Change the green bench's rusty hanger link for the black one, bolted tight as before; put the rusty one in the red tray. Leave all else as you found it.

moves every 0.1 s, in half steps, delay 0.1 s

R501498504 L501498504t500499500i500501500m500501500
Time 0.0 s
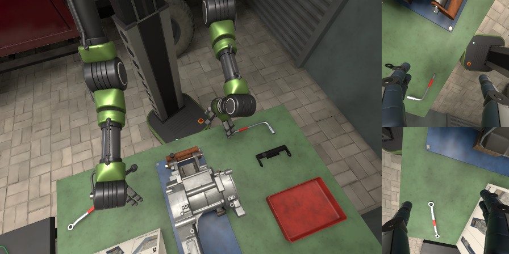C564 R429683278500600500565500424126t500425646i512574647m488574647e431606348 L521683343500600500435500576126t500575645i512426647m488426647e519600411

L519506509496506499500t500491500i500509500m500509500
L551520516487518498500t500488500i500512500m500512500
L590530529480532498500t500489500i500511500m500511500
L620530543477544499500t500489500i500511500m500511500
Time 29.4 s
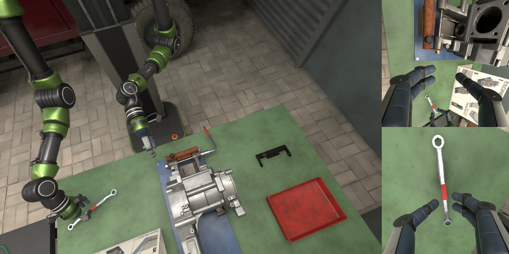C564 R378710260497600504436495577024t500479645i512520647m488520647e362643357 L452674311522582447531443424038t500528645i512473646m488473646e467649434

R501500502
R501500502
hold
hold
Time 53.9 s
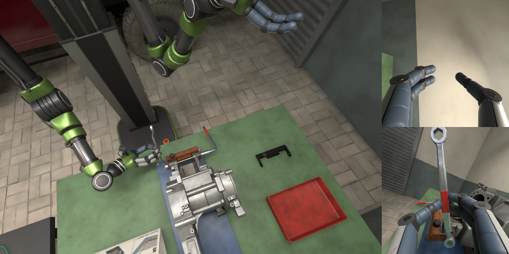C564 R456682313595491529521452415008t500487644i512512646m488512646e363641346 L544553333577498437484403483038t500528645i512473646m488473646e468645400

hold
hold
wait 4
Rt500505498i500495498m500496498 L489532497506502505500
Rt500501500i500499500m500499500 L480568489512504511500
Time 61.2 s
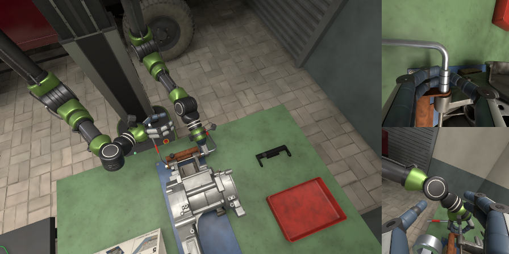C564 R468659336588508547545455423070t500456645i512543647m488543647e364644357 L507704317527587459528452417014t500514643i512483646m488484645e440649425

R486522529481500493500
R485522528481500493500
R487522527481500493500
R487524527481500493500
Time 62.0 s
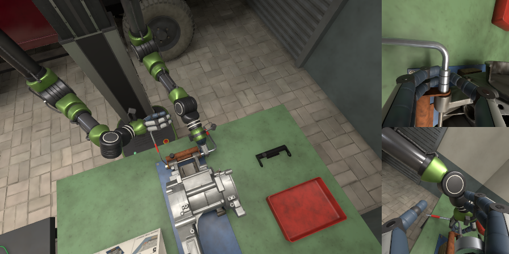C564 R465667345589511545541436434070t500456645i512543647m488543647e357647365 L507704317528587459528452417014t500514643i512483646m488484645e440649425

R488532529483500493500
R487538533483502493500
R487544538483504493500i500498500
R488550543484506490500i500496500
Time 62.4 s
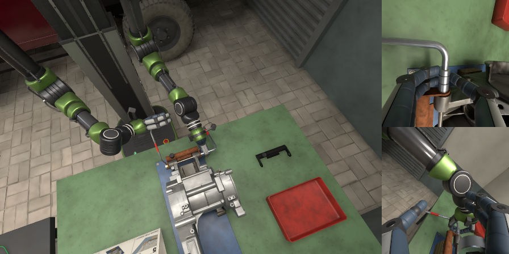C564 R464670346588514545540428443072t500456645i512546646m488544646e355647367 L507704317528587459528452417013t500514642i512483646m488484645e440648425

R488556548486506490500i500495501m500497500
R487560552488508487500i500493501
R488562550487510485500m500496500
R488564548488510483500i500491502m500496501
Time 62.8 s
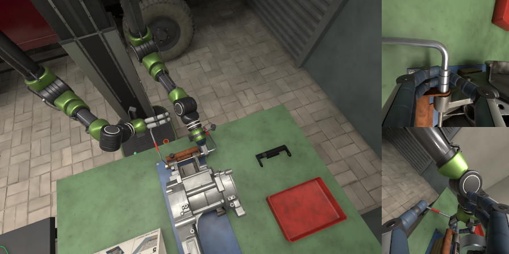C564 R463674348587519545541422453073t500456645i512547646m488545646e354648369 L507704316528587459528452417013t500513642i512483646m488484645e440648425

R489564547488510481500m500496501
R489566545488510481500i500491501m500495501
R492564542488508481500i500491501
R492562536488508483500
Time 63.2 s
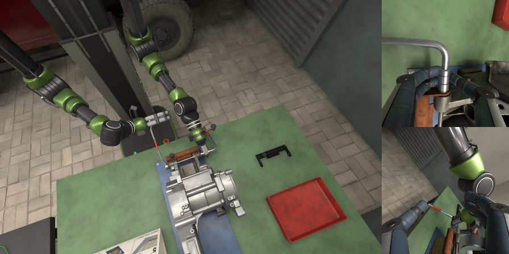C564 R461680352588520543538416462071t500456645i512544647m488544647e349649373 L507704316528587459528452417013t500514642i512483646m488484645e440649425

R493560531488506483500 Lt500480490i500522490m500520492
R494556527486506483500
R494552523486506483500i500497500
R495548518487504485500i500499500
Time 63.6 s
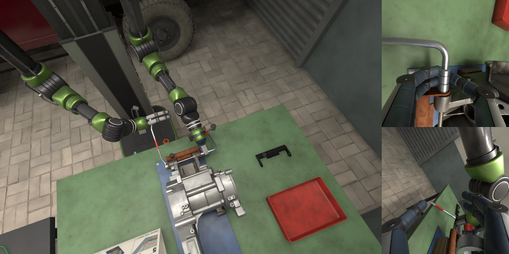C564 R461688356589520540533410470067t500456645i512539647m488541647e345649376 L507704317528587459528452417013t500514643i512483646m488484645e440649425

R496544514486504488500m500499500
R497536509484502490500i500503499m500501500
R495524506487502493500i500505499m500502499
hold
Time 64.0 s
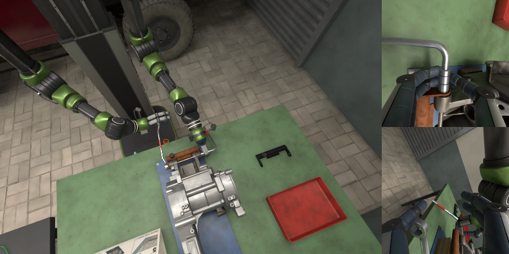C564 R460695359591517537527406478067t500456645i512538647m488540647e342649378 L507704317527587459528452417013t500514643i512483646m488484645e440649425

Rm500502500
hold
hold
R477490499i500495500m500495500
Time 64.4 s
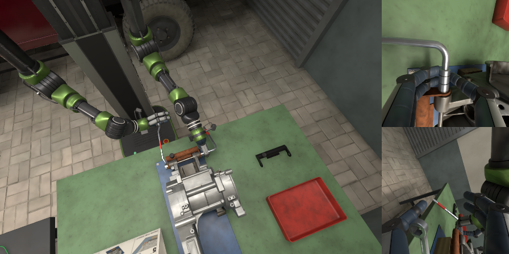C564 R460697359592517536525405480070t500456645i512542646m488543647e342649378 L507704317527587459528452417013t500514643i512483646m488484645e440649425

R453480498m500495500
R428472497i500495500m500495500
R413466496i500495500m500495500
R410468494i500495500m500495500
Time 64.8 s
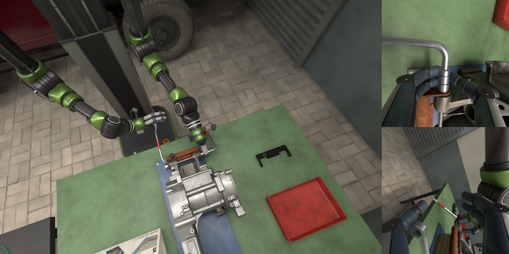C564 R455695358592517536525405480066t500456645i512538646m488539647e337649381 L507704317527587459528452417013t500514643i512483646m488484645e440649425

R416470492t500504500i500498500m500498500
R431478494t500515499i500492499m500491499
R446482494t500503500i500498500m500498500
R465490496t500505500
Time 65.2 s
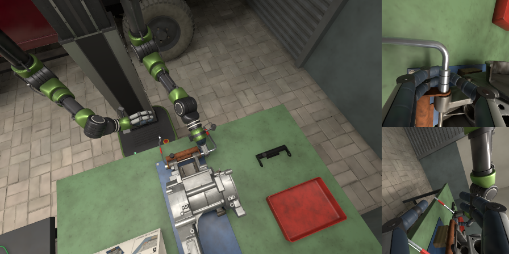C564 R441690357592517536526405480056t500460645i512534646m488534647e330648389 L507704317527587459528452417013t500514643i512483646m488484645e440649425

hold
hold
hold
Rt500501500
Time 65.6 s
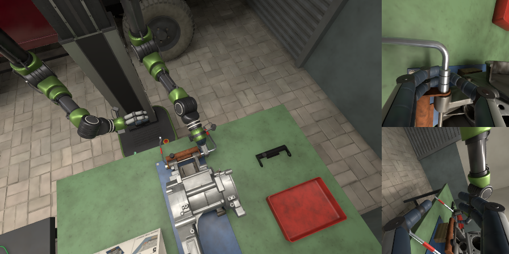C564 R437689356592517536525405480050t500465645i512532646m488533647e328647391 L507704317527587459528452417013t500514643i512483646m488484645e440649425

hold
L497496503
L504496505
L519496509
L538496515
L549502523500498500500t500480491i500523489m500520491
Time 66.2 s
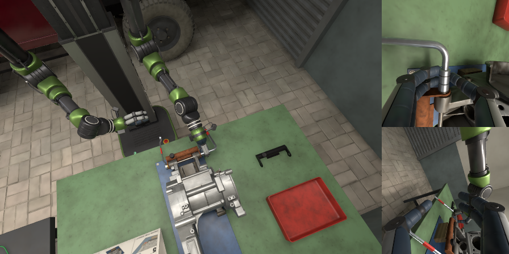C564 R437689356592517536525405480050t500466645i512532646m488533647e328647391 L508704317527587459528452417013t500514643i512483646m488484645e440649425

L551512528502494499500
L543530531511492503500
L538544528523488507500
L532554523533488513500
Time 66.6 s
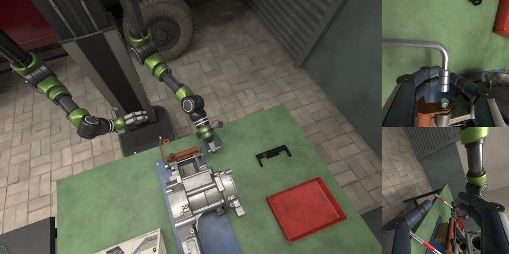C564 R437689356592517536525405480050t500466645i512532646m488533647e328647391 L516706321527588461530454417013t500514643i512483645m488485645e441649422

L532558522540488515500
L532556522543486516500
L535550525541484517500
L531538526533484519500
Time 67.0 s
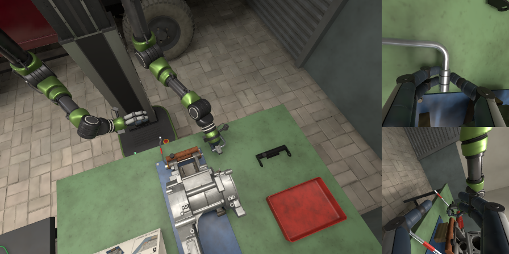C564 R437689356592517536525405480050t500466645i512532646m488533647e328647391 L521716325522596482539474412013t500514643i512484645m488485645e447649415

L524526522523488526500
L513516515515494529500
L507508508508498527500
L502502506504500520500
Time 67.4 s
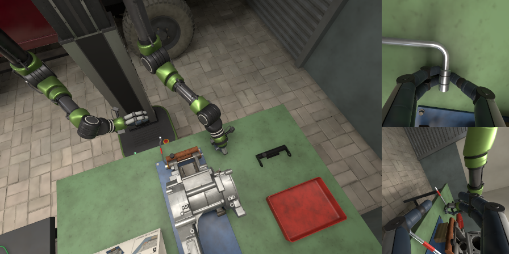C564 R437689356592517536525405480050t500466645i512532646m488533647e328647391 L525722329509600498548494412013t500514643i512484645m488485645e455648407

L499500504
hold
hold
L498498501
